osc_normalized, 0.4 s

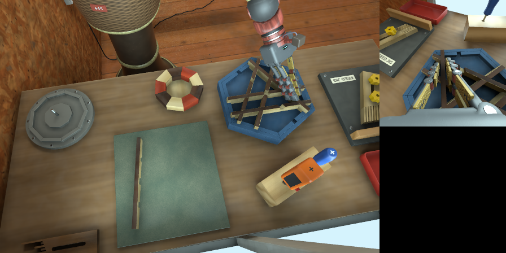R 458 719 71, 49 54 -68, 74 -67 0, 18. Camera 898 464 702, -40 -8 -91, -14 99 -2

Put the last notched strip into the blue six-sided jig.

[-0.048, 0.040, 0.131, 0.000, 0.000, 0.000, 0.73]
